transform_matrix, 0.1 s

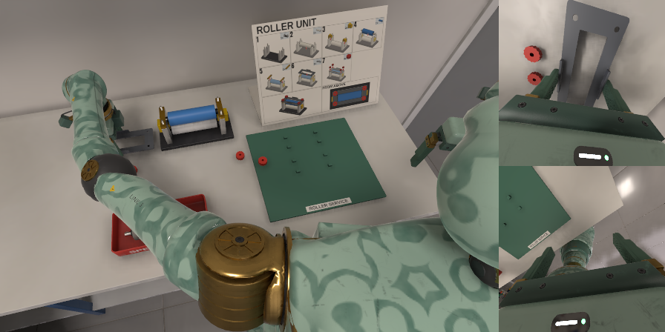R 350 -176 1067, -1 0 -100, -9 -100 0, 110. L 474 652 900, 0 1 -100, 96 29 0, 80. Base. Camera -5 225 1584, 52 3 -85, 7 -100 0
right matrix: 0.996 -0.087 -0.005 0.350 -0.087 -0.996 0.004 -0.176 -0.005 -0.003 -1.000 1.067; gripper: 0.110
left matrix: -0.293 0.956 -0.002 0.474 0.956 0.293 0.008 0.652 0.008 0.000 -1.000 0.900; gripper: 0.080
base: 0.000 0.000 0.000

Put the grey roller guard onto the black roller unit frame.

right matrix: 0.996 -0.087 -0.005 0.350 -0.087 -0.996 0.004 -0.177 -0.005 -0.004 -1.000 1.067
left matrix: -0.293 0.956 -0.003 0.475 0.956 0.293 0.005 0.651 0.006 -0.001 -1.000 0.944; gripper: 0.069
